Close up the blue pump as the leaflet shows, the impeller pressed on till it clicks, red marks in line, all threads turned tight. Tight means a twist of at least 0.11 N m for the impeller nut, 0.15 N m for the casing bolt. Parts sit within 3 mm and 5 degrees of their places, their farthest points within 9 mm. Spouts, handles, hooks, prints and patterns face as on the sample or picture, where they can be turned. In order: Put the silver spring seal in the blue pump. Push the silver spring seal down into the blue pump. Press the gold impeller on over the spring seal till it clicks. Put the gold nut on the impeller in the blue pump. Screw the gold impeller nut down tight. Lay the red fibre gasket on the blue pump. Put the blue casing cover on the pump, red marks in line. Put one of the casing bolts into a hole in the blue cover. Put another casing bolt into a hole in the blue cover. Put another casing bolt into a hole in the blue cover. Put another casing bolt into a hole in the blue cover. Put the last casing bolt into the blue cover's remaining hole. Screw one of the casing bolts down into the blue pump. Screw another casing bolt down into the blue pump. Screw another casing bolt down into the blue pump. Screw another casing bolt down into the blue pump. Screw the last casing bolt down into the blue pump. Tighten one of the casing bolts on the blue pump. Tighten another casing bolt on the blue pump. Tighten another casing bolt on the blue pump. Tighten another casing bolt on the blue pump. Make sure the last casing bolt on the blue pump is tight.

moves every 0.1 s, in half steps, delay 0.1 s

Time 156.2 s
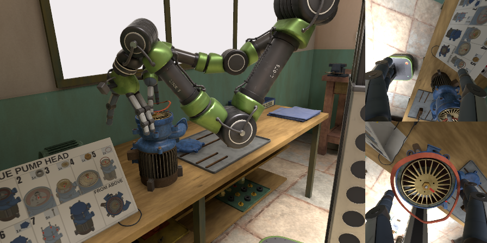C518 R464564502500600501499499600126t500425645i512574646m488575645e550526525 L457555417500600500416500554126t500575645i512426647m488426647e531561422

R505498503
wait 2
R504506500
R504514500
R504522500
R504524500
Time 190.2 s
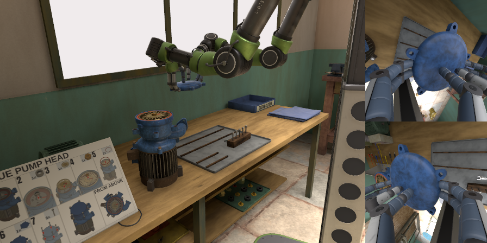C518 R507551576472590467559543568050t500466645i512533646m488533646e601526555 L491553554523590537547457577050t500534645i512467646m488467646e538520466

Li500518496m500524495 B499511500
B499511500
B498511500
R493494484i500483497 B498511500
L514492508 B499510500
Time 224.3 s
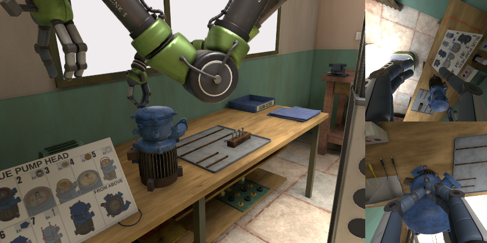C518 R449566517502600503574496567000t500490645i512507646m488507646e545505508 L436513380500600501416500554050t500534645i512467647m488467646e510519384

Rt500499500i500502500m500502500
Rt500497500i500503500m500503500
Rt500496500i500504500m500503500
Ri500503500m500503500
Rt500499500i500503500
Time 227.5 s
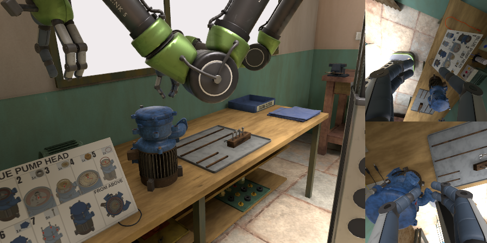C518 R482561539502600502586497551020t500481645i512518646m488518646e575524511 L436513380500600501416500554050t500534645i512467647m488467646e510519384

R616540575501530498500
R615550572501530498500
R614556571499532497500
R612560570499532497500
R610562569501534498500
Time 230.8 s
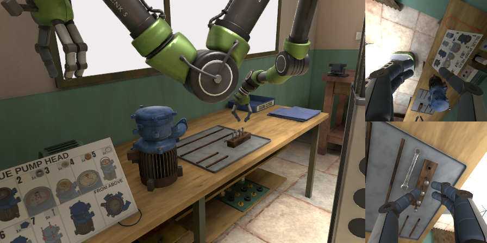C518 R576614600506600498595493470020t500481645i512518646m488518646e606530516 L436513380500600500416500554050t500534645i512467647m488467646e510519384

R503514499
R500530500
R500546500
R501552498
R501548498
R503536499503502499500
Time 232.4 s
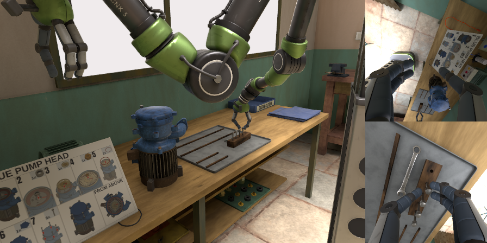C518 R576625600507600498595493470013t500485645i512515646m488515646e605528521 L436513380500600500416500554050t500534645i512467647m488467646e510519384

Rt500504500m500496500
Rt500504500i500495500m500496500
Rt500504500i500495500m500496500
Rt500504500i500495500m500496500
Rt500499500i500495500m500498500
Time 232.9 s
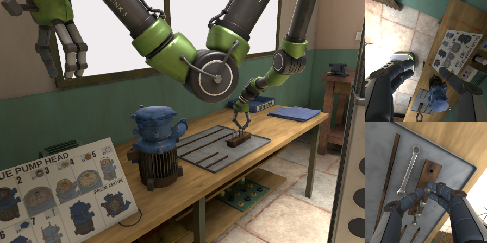C518 R576625600507600498595493470004t500489646i512509647m488511647e605528521 L436513380500600500416500554050t500534645i512467647m488467646e510519384

Rt500501499i500499499
Rt500506497i500496498m500496498
Rt500511495i500495497m500494497
R503490499t500510496
R503476499t500508497i500494497m500494498
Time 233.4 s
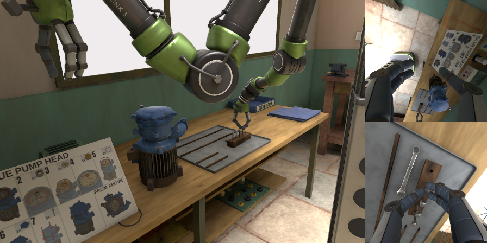C518 R576625600507600498595493470001t500491644i512508646m488510646e605528521 L436513380500600500416500554050t500534645i512467647m488467646e510519384

R503458499i500493497
R501446498m500493497
R501444498
R501454498t500508497
R501468498
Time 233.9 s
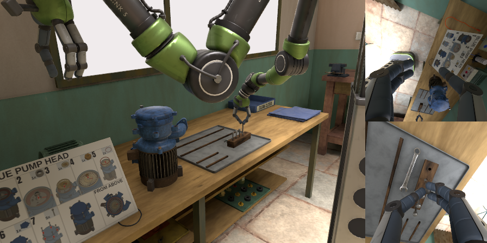C518 R576615600507600498595493470000t500491645i512508646m488509646e606530516 L436513380500600500416500554050t500534645i512467647m488467646e510519384

hold
R502492501i500493497
hold
hold
hold
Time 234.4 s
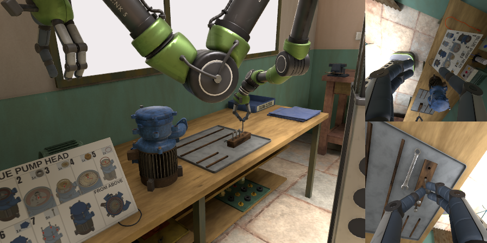C518 R576613600507600498595493470000t500491645i512508646m488509646e606530515 L436513380500600500416500554050t500534645i512467647m488467646e510519384

R501480498500498500500
R501458498500496500500
R499424494500490500500
R493398489499484502500
R473388467499478502500
R454394445499474502500
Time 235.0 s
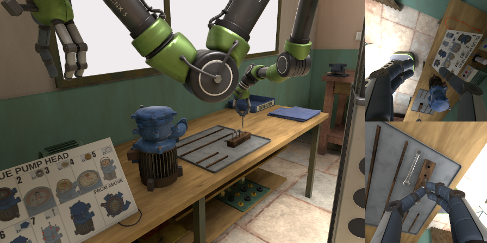C518 R575601599506600498597493476000t500491645i512508646m488509646e607531511 L436513381500600500416500554050t500534645i512467647m488467646e510519384

R434408424499470502500
R425418413499466502500
R419426407499464502500
R417428406499462502500
R418430404499460502500
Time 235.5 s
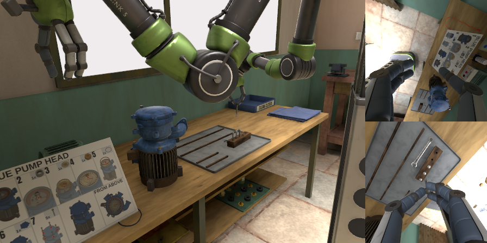C518 R561583583506600500600494498000t500491645i512508646m488509646e607532502 L436513380500600500416500554050t500534645i512467647m488467646e510519384

R417430406499456502500
R417430406498456503500
R417430406498454503500
R416430405498454503500
R416430405499452502500
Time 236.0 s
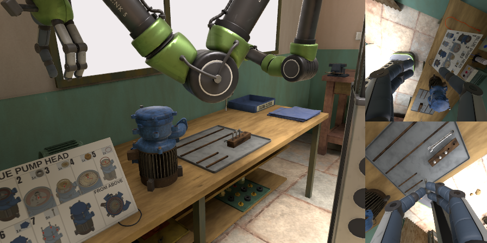C518 R544568564505600502596495528000t500491645i512508646m488509646e606532499 L436513380500600500416500554050t500534645i512467647m488467646e510519384

R416430405499452502500
R417430406499450502500
R417430406501450503500
R418430409503450507500
R421432408505452510500
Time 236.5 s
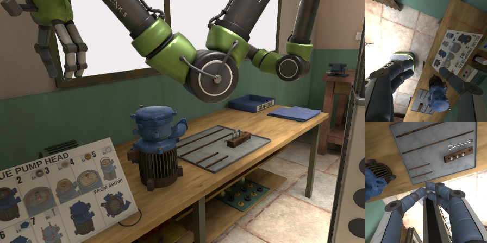C518 R526554544503600504580495559000t500491645i512508646m488509646e599531502 L436513380500600500416500554050t500534645i512467647m488467646e510519384

R422432409508454514500
R421436408507454516500
R420440405507454516500
R415448402506454513500
R413456398505454510500
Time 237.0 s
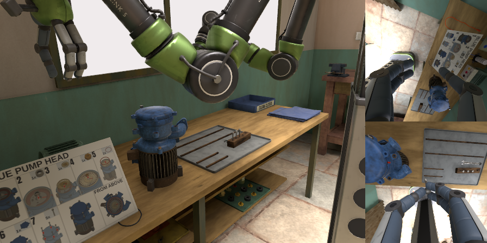C518 R509541525492599509557497582000t500491645i512508646m488509646e589530502 L436513380500600500416500554050t500534645i512467647m488467646e510519384

R409466396503456507500
R407474395502458504500
R407484395503460499500
R406490394502462497500
R406494394501464494500
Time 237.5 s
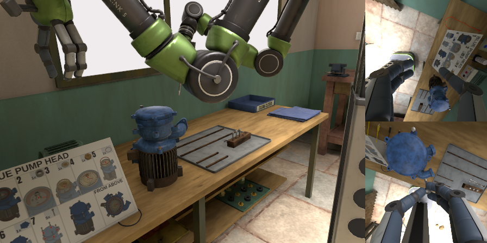C518 R489536504487599509529496596000t500491645i512508646m488509646e572524500 L436513380500600500416500554050t500534645i512467647m488467646e510519384

R406498394501466491500
R410506399501468487500
R416520408502472482500
R442542433502478482500
R468558461502482485500
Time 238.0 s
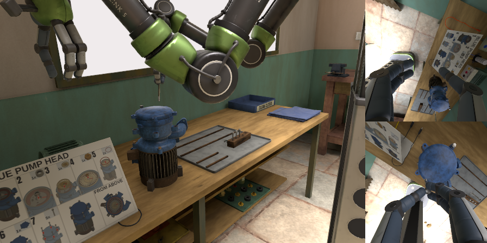C518 R470537483494600508506493600000t500491645i512508646m488509646e553513494 L436513380500600500416500554050t500534645i512467647m488467646e510519384

R490558486
R501546498500494496500
R503526502
hold
hold
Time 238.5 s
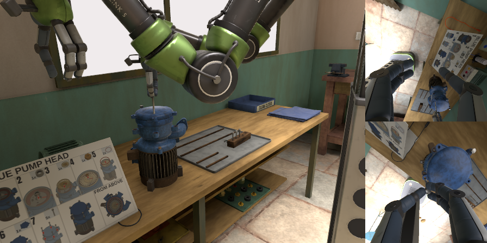C518 R468547480500600509499491600000t500491645i512508646m488509646e552512493 L436513380500600500416500554050t500534645i512467647m488467646e510519385

R503500499
hold
hold
hold
hold
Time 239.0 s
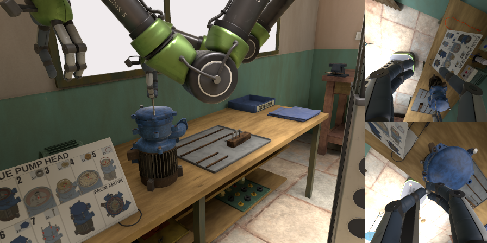C518 R467547479500600509499491600000t500491645i512508646m488509646e552512493 L436513380500600501416500554050t500534645i512467647m488467646e510519384

R507496504
hold
hold
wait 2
R503502499
R502504501497500501500
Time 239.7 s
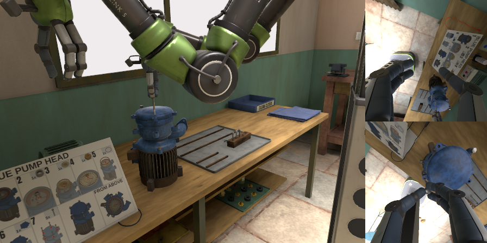C518 R468547480500600508499491600000t500491645i512508646m488509646e552512493 L436513380500600501416500554050t500534645i512467647m488467646e510519384

R502506501
R502506501
R503506499
R503506499
hold
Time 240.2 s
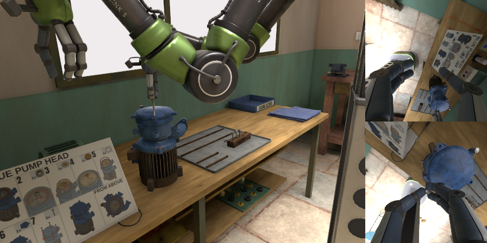C518 R468549480500600507499493600000t500491645i512508646m488509646e552512493 L436513380500600501416500554050t500534645i512467647m488467646e510519384

hold
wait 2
R503502502
R503506502
R503510502
R502510501
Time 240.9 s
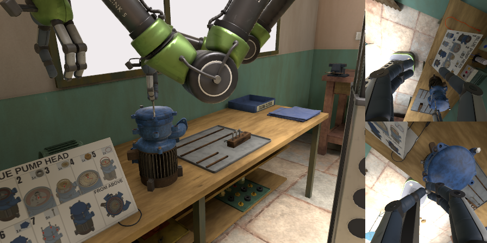C518 R467550480500600507499493600000t500491645i512508646m488509646e552512493 L436513380500600501416500554050t500534645i512467647m488467646e510519384

R502510501
R504508500
R504506500
R504502500
hold
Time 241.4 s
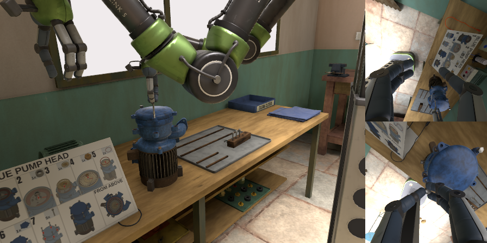C518 R467552480500600507499493600000t500491645i512508646m488509646e553513493 L436513380500600501416500554050t500534645i512467647m488467646e510519384

hold
R503514502
R503530502
R503548502
R502554501
R503550499
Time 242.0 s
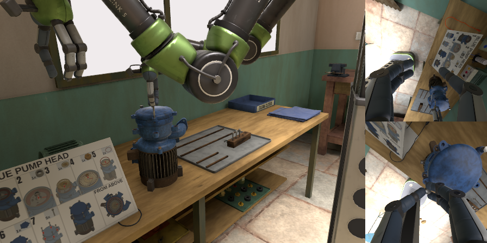C518 R467557480500600507499493600000t500491645i512508646m488509646e554513493 L436513380500600501416500554050t500534645i512467647m488467646e510519384

R503540499
hold
R504510500
hold
hold
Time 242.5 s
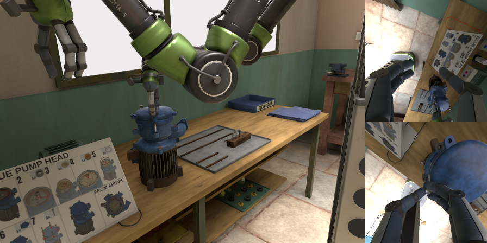C518 R467564480500600507499493600000t500491645i512508646m488509646e554514493 L436513380500600501416500554050t500534645i512467647m488467646e510519384

hold
R502502501
R502506501498500499500
R502508501
R503508502
hold
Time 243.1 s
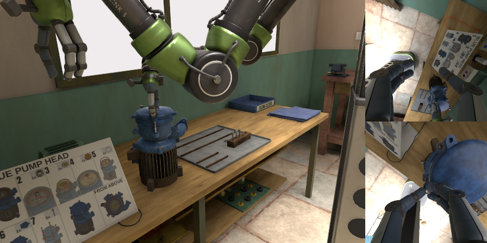C518 R467565480500600507499493600000t500491645i512508646m488509646e554513493 L436513380500600501416500554050t500534645i512467647m488467646e510519384

R504502500
hold
hold
hold
Rt500509496
Rt500505497i500497498m500496498
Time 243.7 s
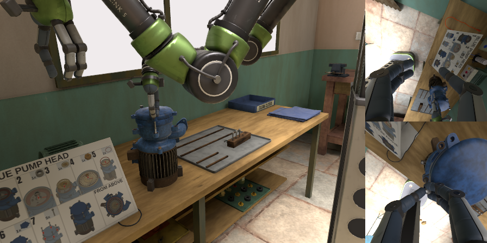C518 R467566480500600507499493600000t500491645i512507646m488509646e554514493 L436513380500600501416500554050t500534645i512467647m488467646e510519384

Rt500498500i500503500m500501500
Rt500494501i500507501m500505501
Rt500493501i500507501
Rt500494501i500507501m500505500
Rt500497500i500503500m500503500
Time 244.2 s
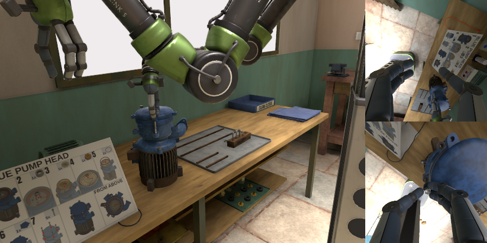C518 R467566480500600507499493600012t500485645i512514647m488514647e554514493 L436513380500600501416500554050t500534645i512467647m488467646e510519384

Ri500501500m500501500
Rt500501500
Rm500499500
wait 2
R503496502
R503492502
R503486502
R503480499
R503478499
